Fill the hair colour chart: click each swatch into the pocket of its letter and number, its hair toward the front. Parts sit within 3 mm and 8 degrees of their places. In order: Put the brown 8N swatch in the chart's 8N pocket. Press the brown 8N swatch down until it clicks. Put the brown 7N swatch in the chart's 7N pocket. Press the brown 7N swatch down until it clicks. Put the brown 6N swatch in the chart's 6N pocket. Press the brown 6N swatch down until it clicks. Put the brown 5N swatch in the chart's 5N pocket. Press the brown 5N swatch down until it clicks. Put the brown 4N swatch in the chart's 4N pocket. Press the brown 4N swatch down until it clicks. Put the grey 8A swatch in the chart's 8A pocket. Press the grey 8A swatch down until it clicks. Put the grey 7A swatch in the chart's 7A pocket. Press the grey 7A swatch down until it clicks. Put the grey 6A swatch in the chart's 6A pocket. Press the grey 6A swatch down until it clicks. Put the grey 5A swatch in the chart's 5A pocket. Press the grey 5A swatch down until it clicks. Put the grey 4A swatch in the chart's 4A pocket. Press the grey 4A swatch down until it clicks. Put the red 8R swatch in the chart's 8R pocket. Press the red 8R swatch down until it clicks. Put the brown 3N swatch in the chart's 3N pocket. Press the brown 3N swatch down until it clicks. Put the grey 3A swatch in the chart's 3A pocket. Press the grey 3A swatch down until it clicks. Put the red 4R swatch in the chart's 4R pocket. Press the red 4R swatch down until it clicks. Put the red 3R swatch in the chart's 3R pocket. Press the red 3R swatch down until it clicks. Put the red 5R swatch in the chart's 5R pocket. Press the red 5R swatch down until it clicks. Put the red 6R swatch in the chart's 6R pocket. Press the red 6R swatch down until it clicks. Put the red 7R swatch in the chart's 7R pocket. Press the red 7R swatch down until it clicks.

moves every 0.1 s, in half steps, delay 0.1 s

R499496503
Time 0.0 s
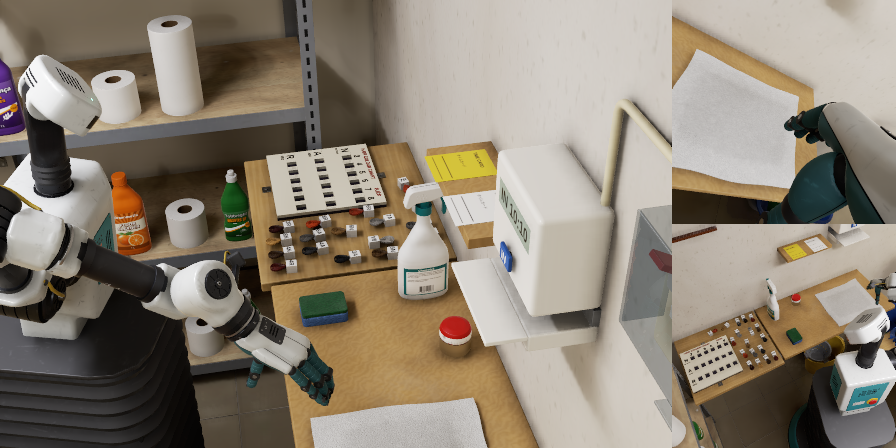C536 R471760500500600500599500484096t515488623i521606624m504606625r487607622l472604602e375673494

Rm500498500
Ri498500500m500481499r500489501l500498501
Ri496500500m500456485r500458494l502476507
Ri495500500m502445462r502437467l506446496
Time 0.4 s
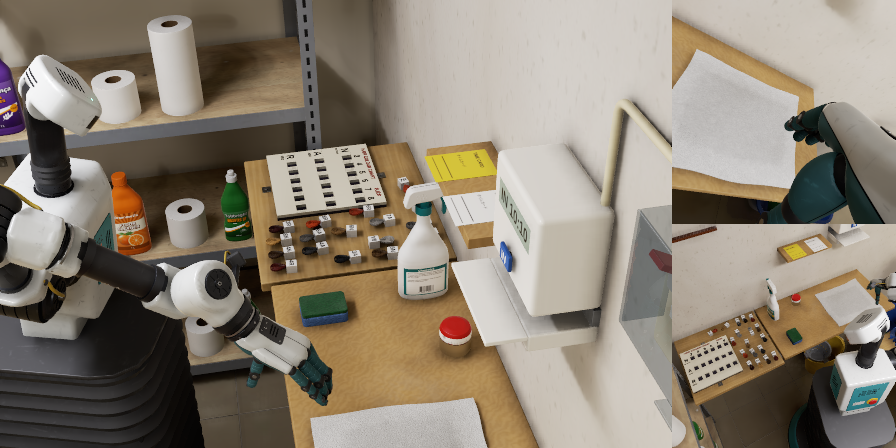C536 R471760500500600500599500484092t515488623i519606624m504584623r487591622l472598605e375673494

Rm502458456r503449447l507439468
Ri498500500m502482469r502476456l505461455
Rr501496479l501489465
Rm500499494l500501483
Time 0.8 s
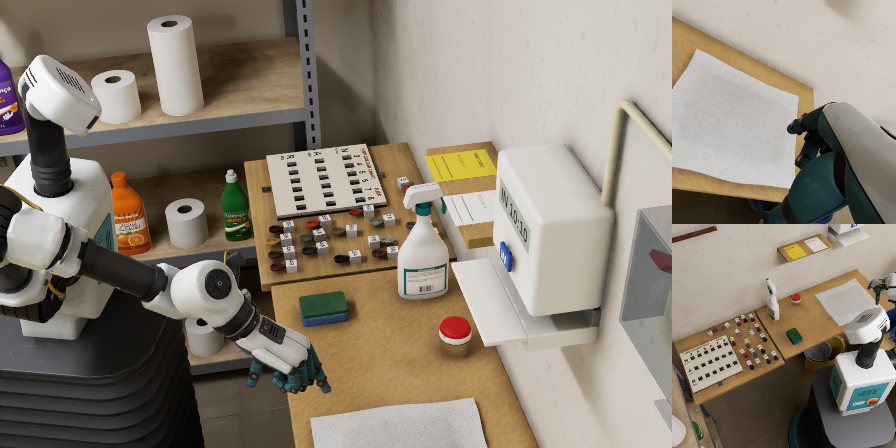C536 R471760500500600500599500484072t515488623i516605624m506544579r490539571l478538566e375673494

Rt500501500i500499500m500500495r500501495
R487492505t500511501i500489501l501500497
R467486508t500514501i500488501
R453480511t500515501i500485501
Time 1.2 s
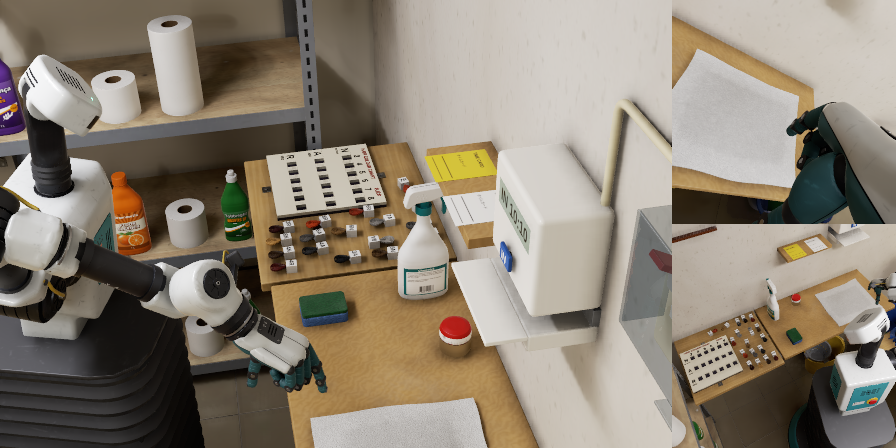C536 R468759500500600500599500484058t515497624i516596625m506544574r490540566l479539560e372673493

R449478512t500513500i500486500
R461484510t500513500i500487500
Rt500513500i500488500
R497496503t500512500i500493500
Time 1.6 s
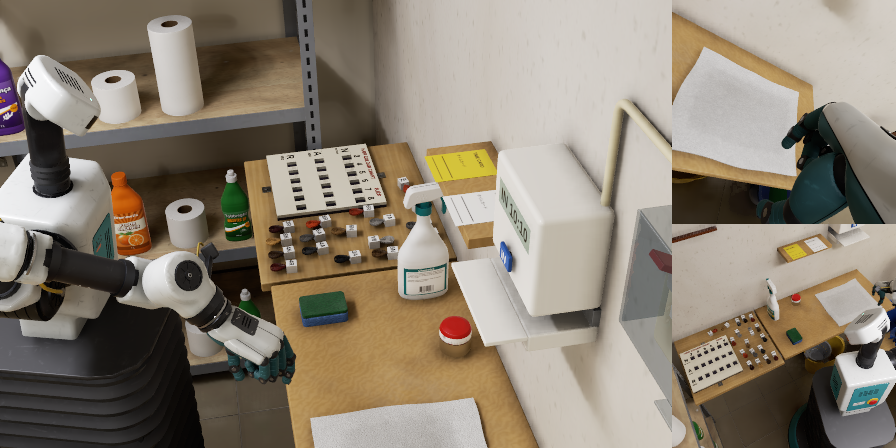C536 R460756502500600500599500484034t515513624i516579625m506544574r490540566l479539560e363676489

Ri500495500
Rt500502500i500496500
Rt500502500i499497500
Rt501512498i501486498m500500499r500500499l500500499
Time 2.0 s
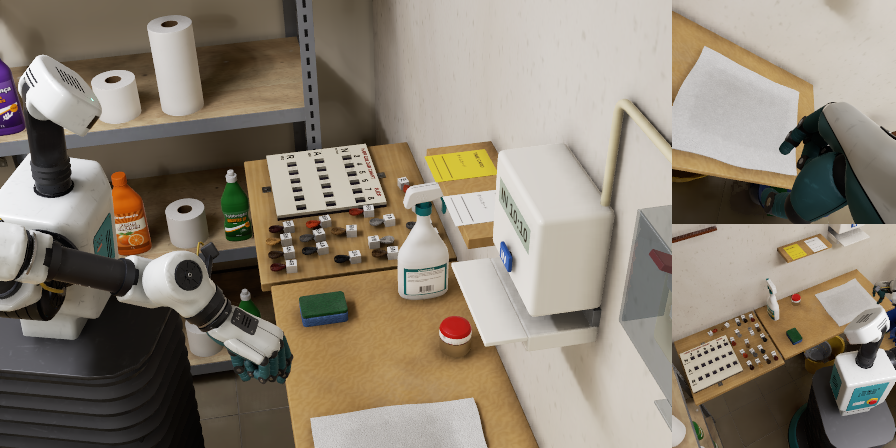C536 R461756502500600500599500484024t515520624i516574625m506544574r490540566l479539560e363676489

R497494503t500501500i500499500m501500500r500499500
R498492505m500500501r500500501
Ri499506501m500500501r500500501
hold
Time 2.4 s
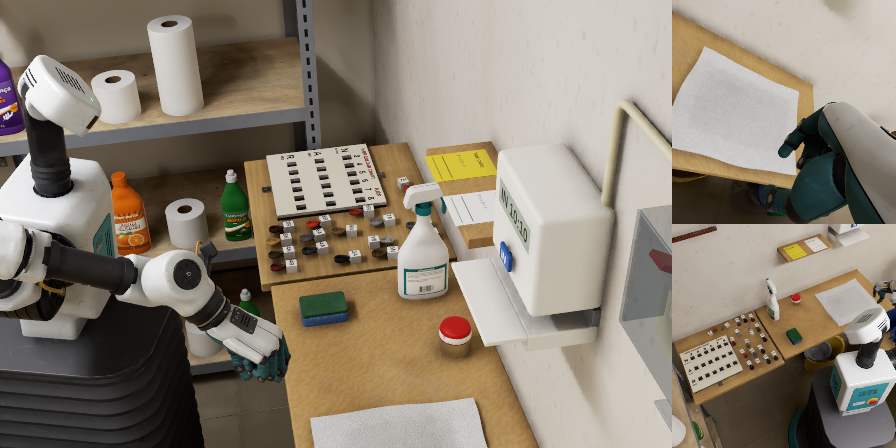C536 R461756502500600500599500484021t515522624i516572625m506544575r490540566l479539559e363675490

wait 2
R499494503
R497486503e495496493
R497472503e496482495
R497460503499500498500e497466497
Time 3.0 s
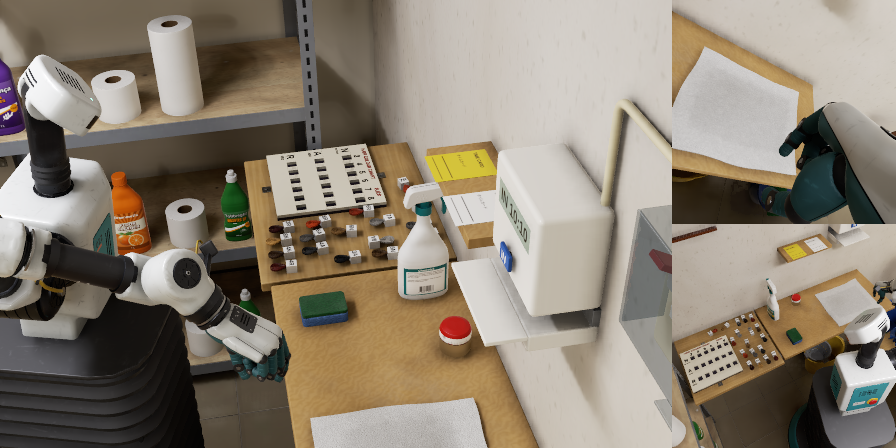C536 R460754502500600500599500484022t515521624i515572626m506544575r490540566l479539559e362673490

R499450503e497456503
R499444503e499446513
R499444503e499444513
R500448504e499448509
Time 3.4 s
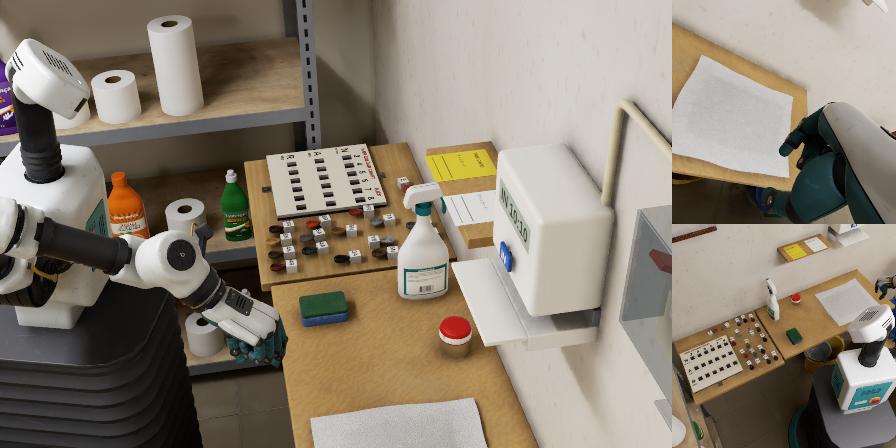C536 R460744502500600500599500484022t515521624i515572626m506544575r490540566l479539559e362661494

R501454502e502456499
R501456502e501456497
R501454502e502456499
R501452504e501454502
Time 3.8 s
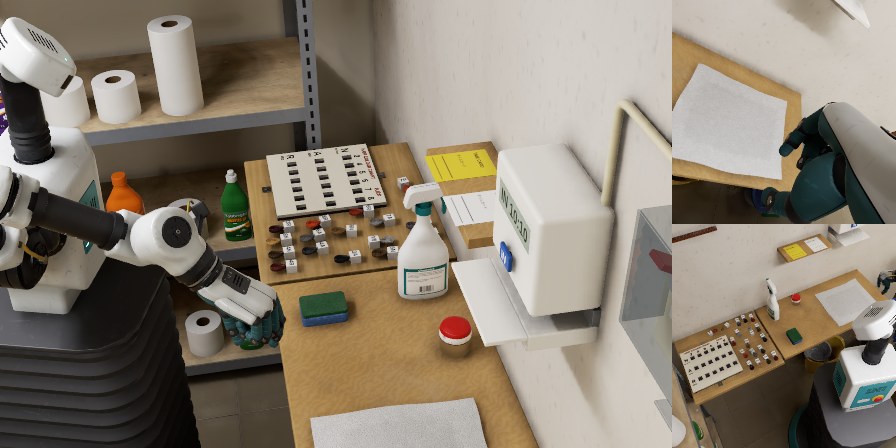C536 R460735502500600500599500484022t515521624i515572626m506544575r490540566l479539559e362651496

R500456504e501456497
R500454504e501458497
R501456502e501458497
R501456502e500460496
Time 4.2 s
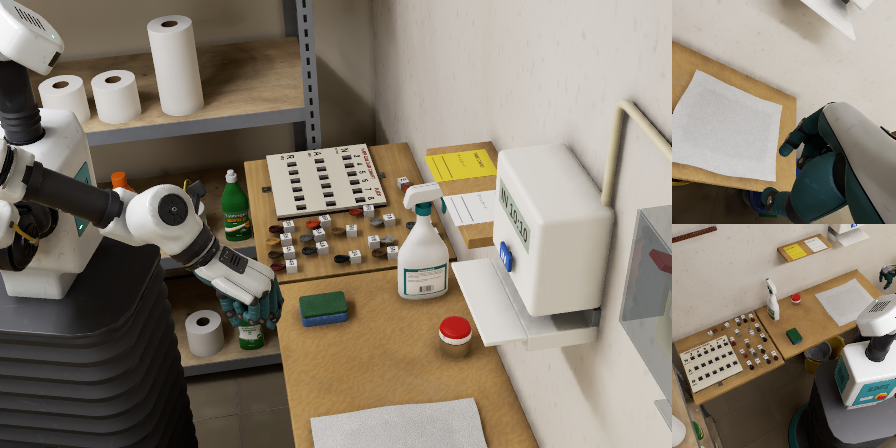C536 R460726502500600500599500484022t515521624i515572626m506544575r490540566l479539559e363641497

R501458502e502460495
R501458502e502460495
R501458502e502462493
R501458504500500500500e502462493
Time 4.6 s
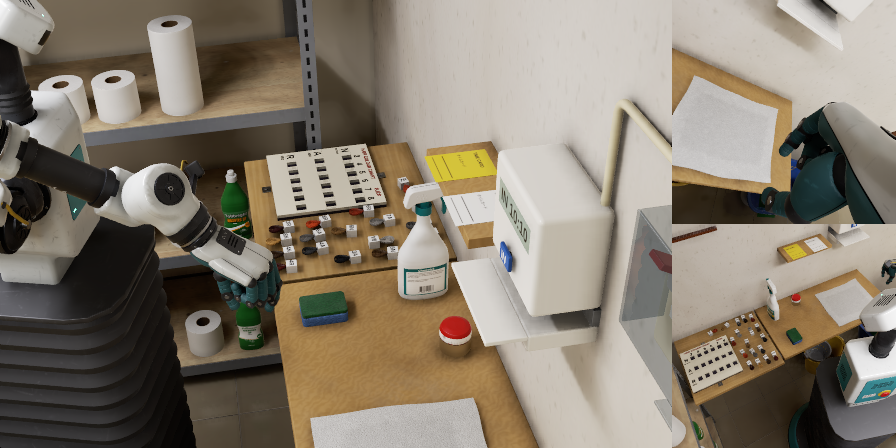C536 R460718502500600500599500484022t515521624i515572626m506544575r490540566l479539559e363633498

R501456504e502460495
R501458502e502460493
R501462502e501466487
R499472503e502476478
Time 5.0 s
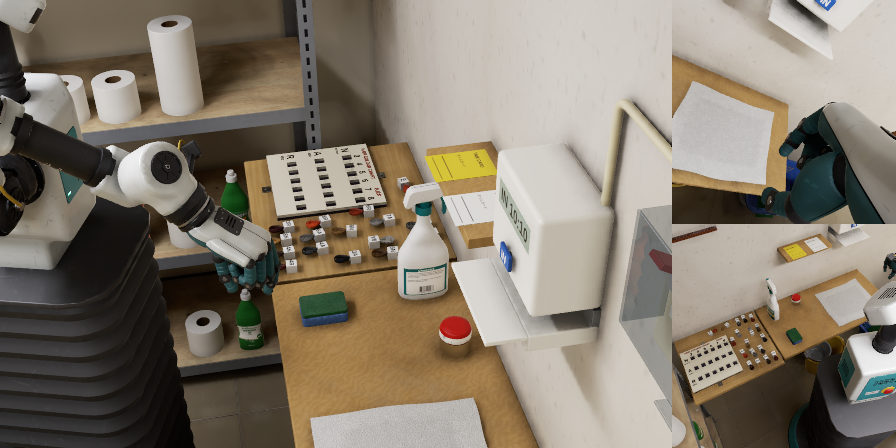C536 R460710502500600500599500484022t515521624i515572626m506544575r490540566l479539559e364624498

R499484503e501488480
hold
R501500504500500500500
hold
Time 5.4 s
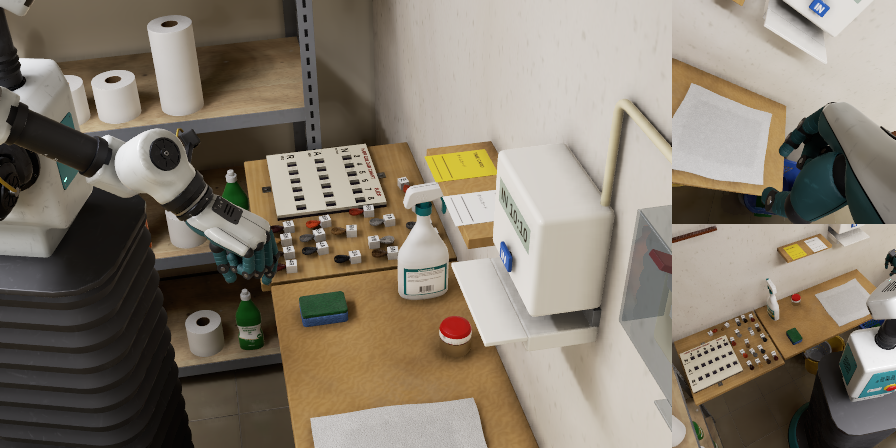C536 R460708502500600500599500484022t515521624i515572626m506544575r490540566l479539559e364622495

hold
hold
R499494503
B501502505
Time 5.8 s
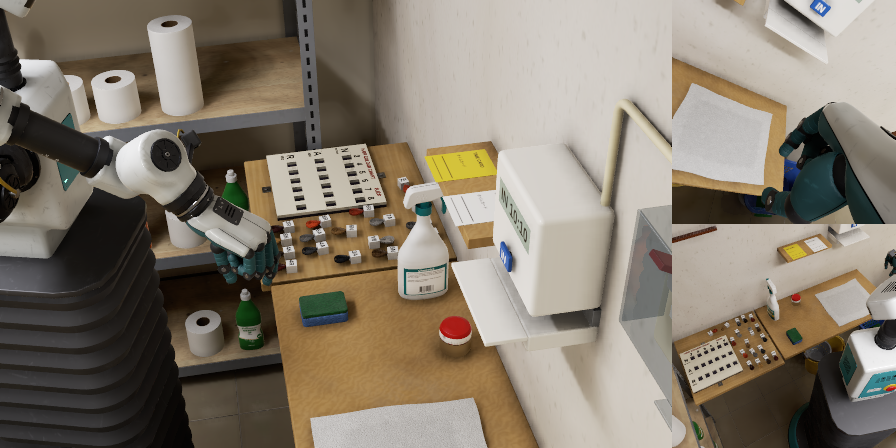C536 R461708502500600500599500484022t515521624i515572626m506544575r490540566l479539559e364622496

B502505513
B503508522
B504511531
B505514539
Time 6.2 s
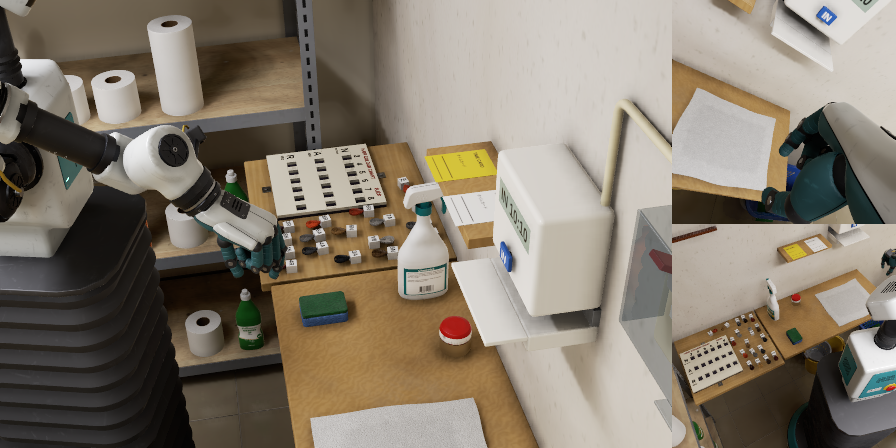C536 R465707509500600500599500489022t515521624i515572626m506544575r490540566l479539559e371622500

B506517546
B507520554
B508522561
B509524567
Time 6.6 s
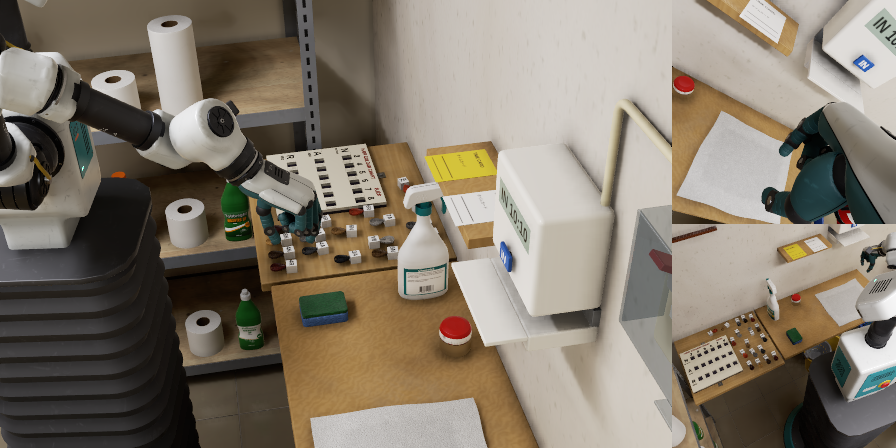C536 R479708532500600500600500503022t515521624i515572626m506544575r490540566l479539559e389622510

B509526572
B509528575
B510530579
B510530582
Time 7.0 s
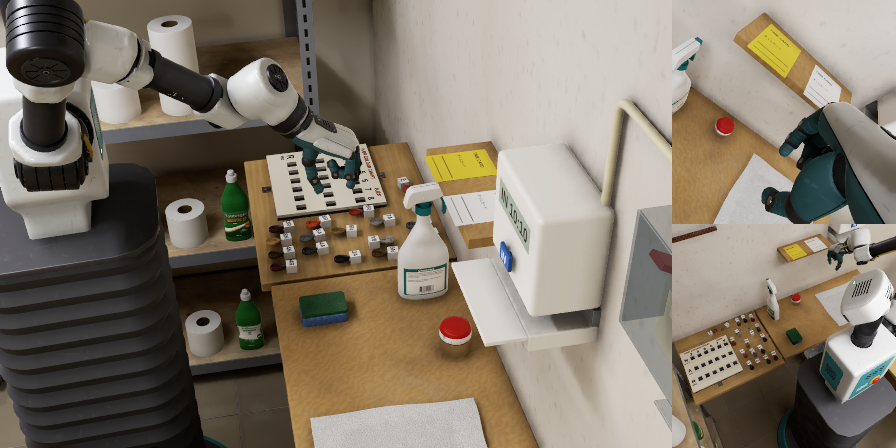C536 R494708570500600500597500525022t515521624i515572626m506544575r490540566l479539559e411622530

B510530583
B510531584
B510532584
B510531583
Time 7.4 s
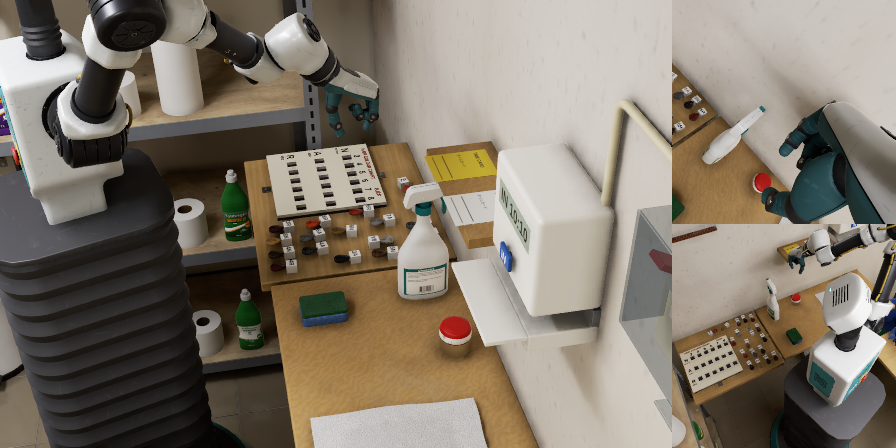C536 R501708616500600500588500548022t515521624i515572626m506544575r490540566l479539559e430622556

B509529579
B509528576
B509526571
B509524566
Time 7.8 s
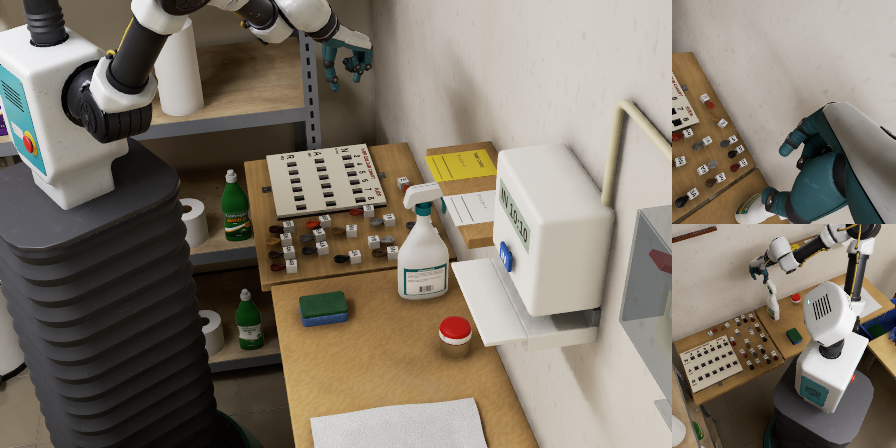C536 R495708660500600499574500567022t515521624i515572626m506544575r490540566l479539559e441622584

B508523562
B507520556
B506517548
B505515540
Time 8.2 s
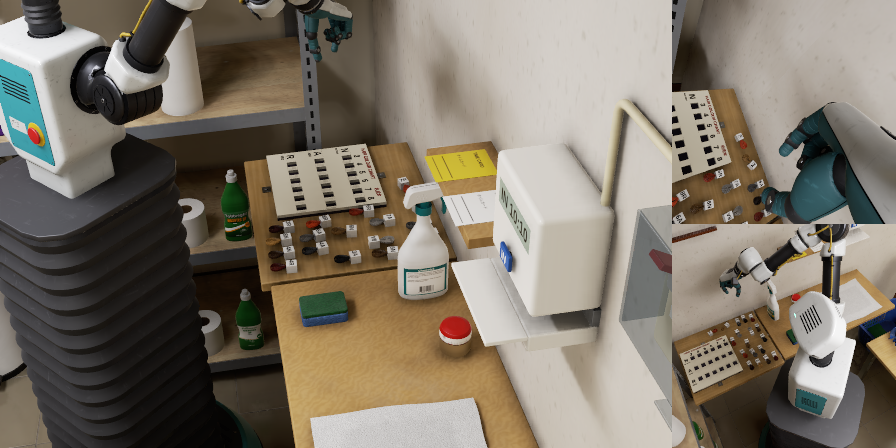C536 R485708691500600500561500579022t515521624i515572626m506544575r490540566l479539559e445622606

B504512532
B503508523
B502505515
hold
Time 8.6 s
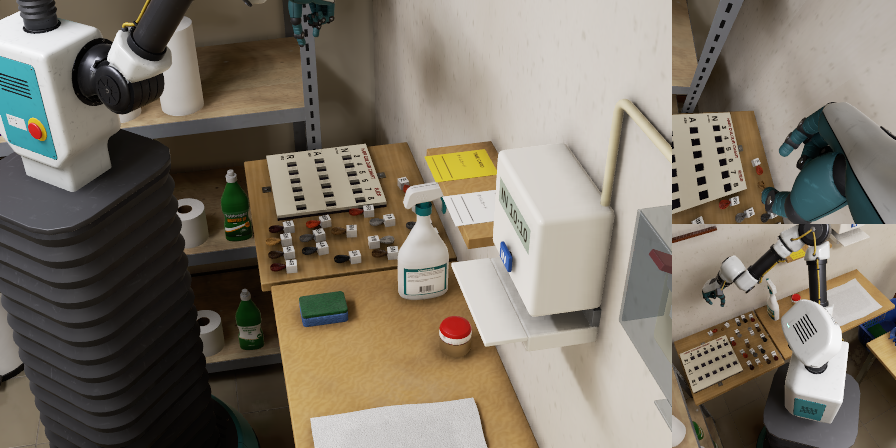C536 R478708706500600500554500584022t515521624i515572626m506544575r490540566l479539559e445622615

hold
hold
hold
hold
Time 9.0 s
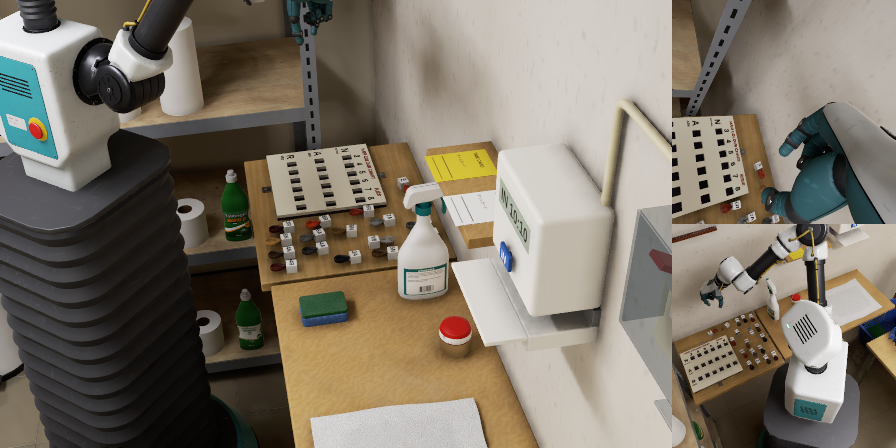C536 R478708706500600500554500584022t515521624i515572626m506544575r490540566l479539559e445622615

hold
hold
hold
hold
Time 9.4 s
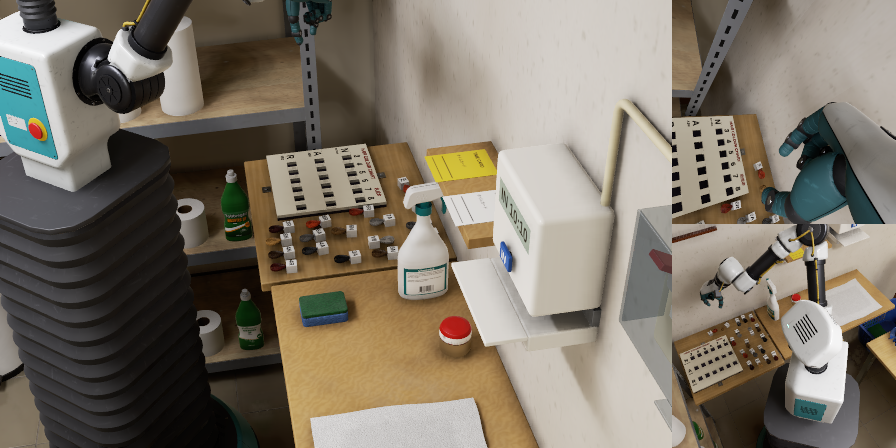C536 R477707706500600500554500584022t515521624i515572626m506544575r490540566l479539559e445622615

hold
R496498501
R498500501500498500500
R499506498498496501500
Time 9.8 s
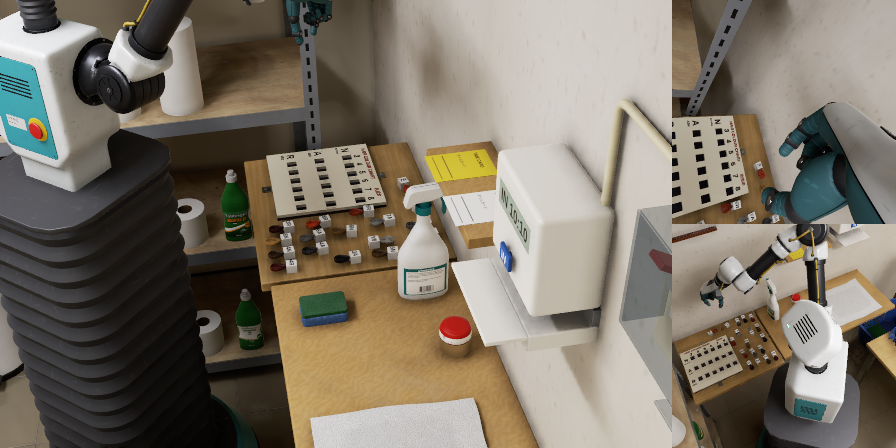C536 R477708706500600500554500584022t515521624i515572626m506544575r490540566l479539559e445622615

R501510497498494501500
R502516495498494501500
R504520494498492501500
R505526492498490501500
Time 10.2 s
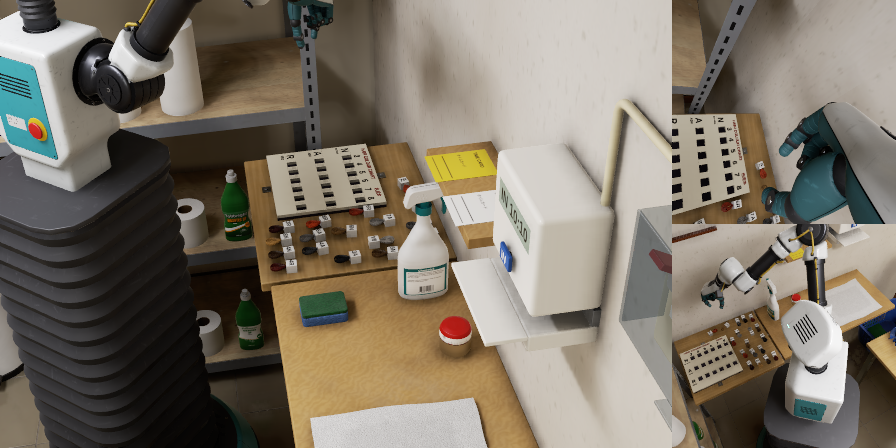C536 R478711705500600499550501587022t515521624i515572626m506544575r490540566l479539559e450626613

R505530490498488501500
R504536488498486501500
R504540488496484501500
R505544485497484503500
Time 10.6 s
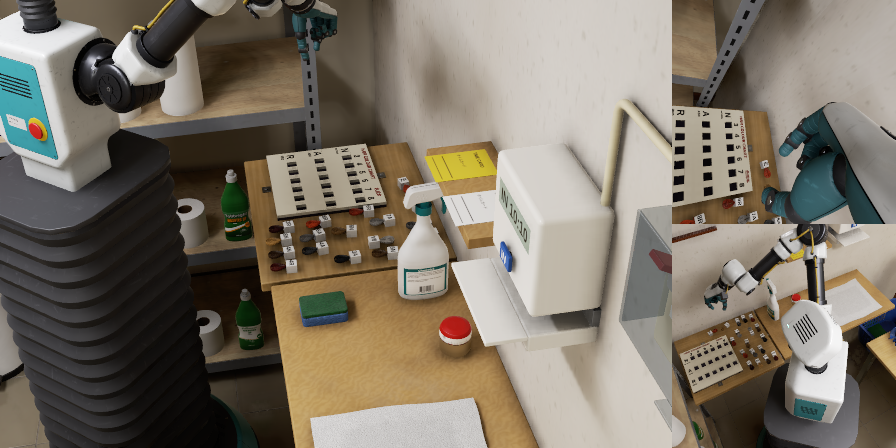C536 R480718703499600497542503591022t515521624i515572626m506544575r490540566l479539559e458635609

R503548486499484503500
R503552484498482501500
R502558482498480501500
R499560481500480500500
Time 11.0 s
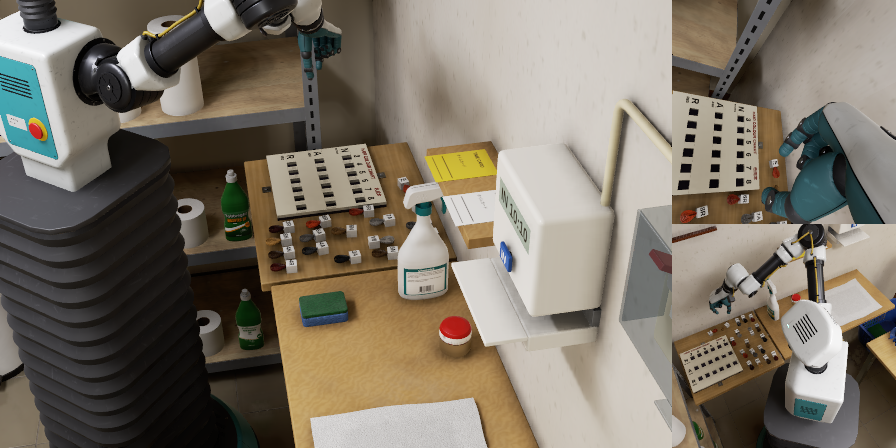C536 R481728699498600495531505595022t515521624i515572626m506544575r490540566l479539559e467649603

R498564482501482502500
R495568481501482502500
R492568479502480499500
R488570479502480499500
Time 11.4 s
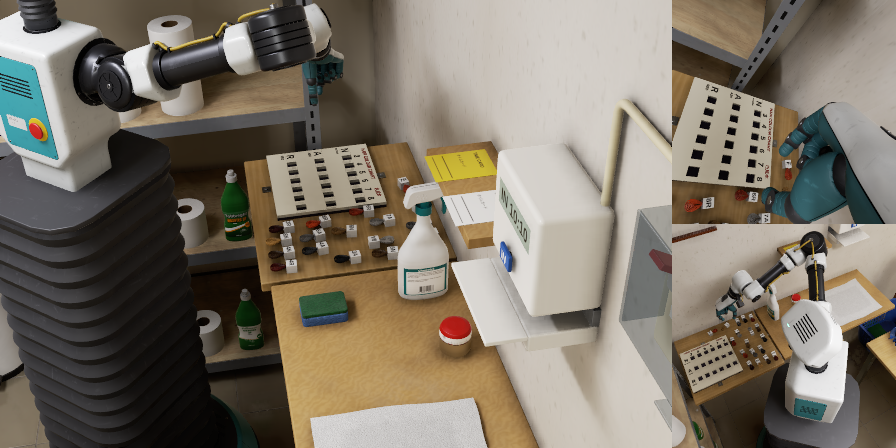C536 R481742695497600496518505598022t515521624i515572626m506544575r490540566l479539559e473669596

R484572480502482499500
R484574478502484499500
R480574480503484501500
R475574479503484501500
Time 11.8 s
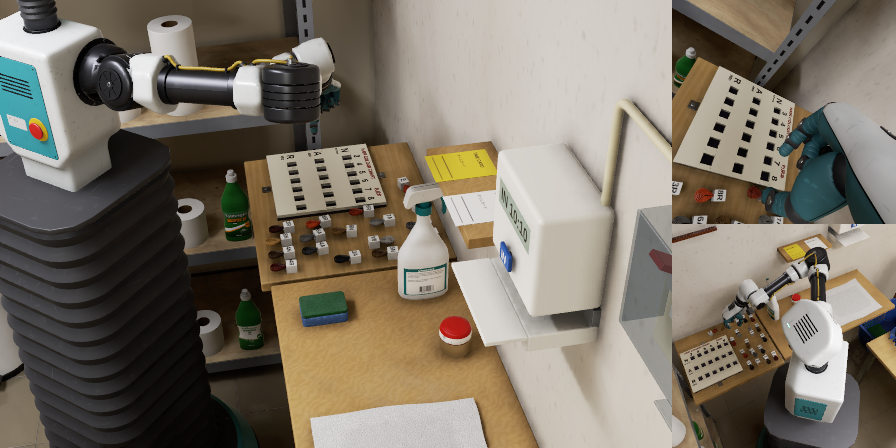C536 R479757690498600497505503600022t515521624i515572626m506544575r490540566l479539559e473690589

R473570480504484499500e476606470
R470568481504484499500e463614469
R468566482504486499500e458604473
R466564483504488499500e458588477
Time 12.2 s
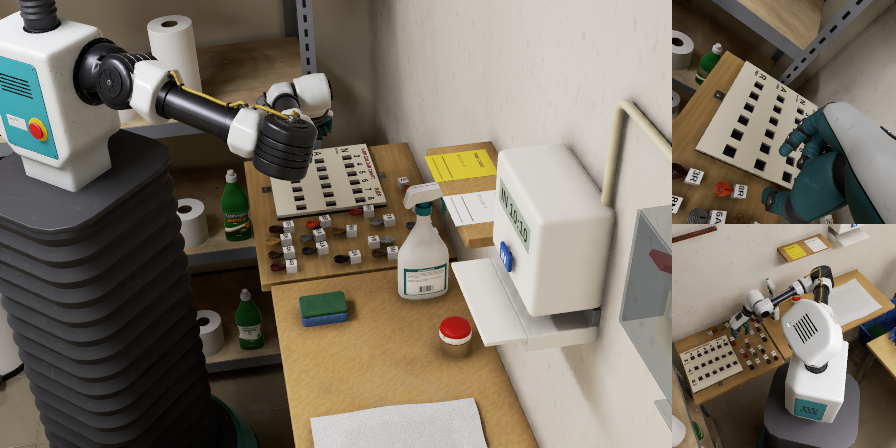C536 R473772686498600500494500600022t515521624i515572626m506544575r490540566l479539559e466712583

R465560485504488499500e454580480
R463558486502490499500
R463552486502490499500
R465548485502492499500
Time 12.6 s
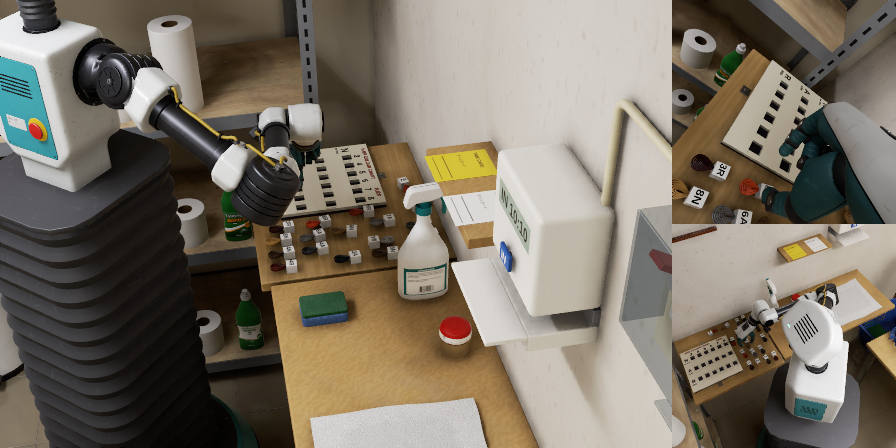C536 R466784682498600502486498599022t515521624i515572626m506544575r490540566l479539559e456728580

R465542487502492499500
R467538491502494499500
R469532492502494499500
R472528493502494499500
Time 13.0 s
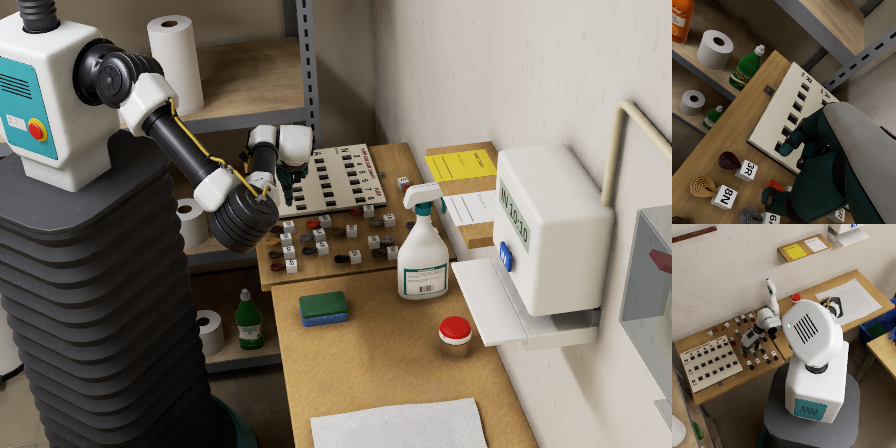C536 R460793679499600503481496598022t515521624i515572626m506544575r490540566l479539559e446738578

R475524494
R480520497500496500500
R482514498
R487510499500498500500
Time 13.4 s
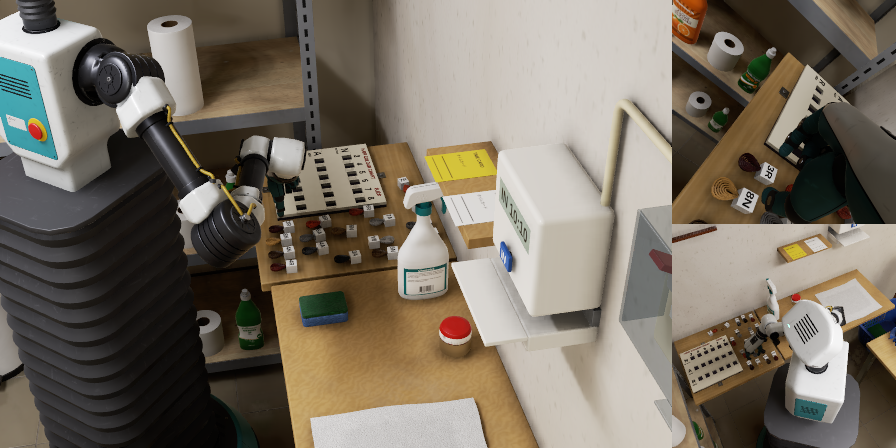C536 R455798677499600504477496597022t515521624i515572626m506544575r490540566l479539559e439743577

R492504501
hold
hold
R499498503
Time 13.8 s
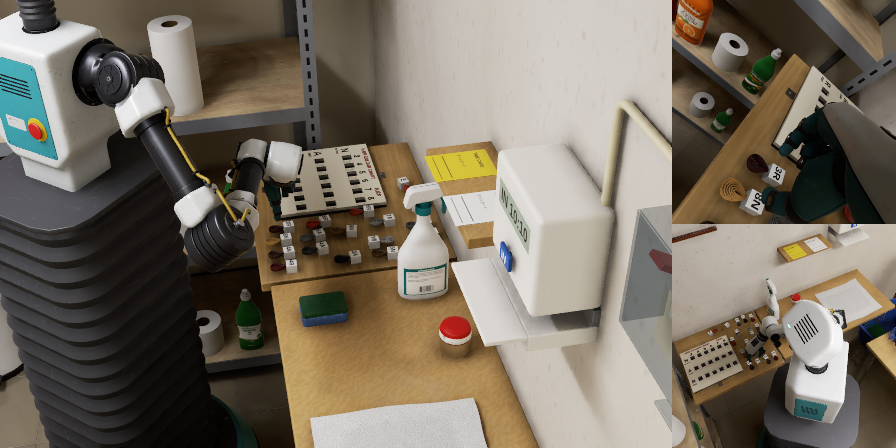C536 R454799677499600504477496597022t515521624i515572626m506544575r490540566l479539559e438744577

hold
R499500503
R498500507
hold
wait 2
